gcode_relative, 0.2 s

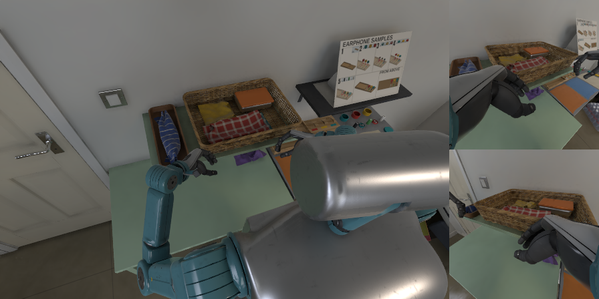R 365 -146 404, -8 67 -74, 99 12 0, 15, tips 15 32 125, 21 62 125, 4 62 126. L 368 126 421, -16 -69 -71, -97 22 1, 29, tips 15 -25 124, 21 -69 125, 4 -69 125. Base. Camera -12 260 1095, 53 -24 -81, -33 -94 6

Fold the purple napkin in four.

T1 G91 G1 X-2.1 Y-3.1 Z-21.9 A-0.1 B0.0 C0.5 S15.2
T2 G91 G1 X-1.2 Y-2.9 Z-25.1 A0.0 B0.0 C-0.9 S29.5
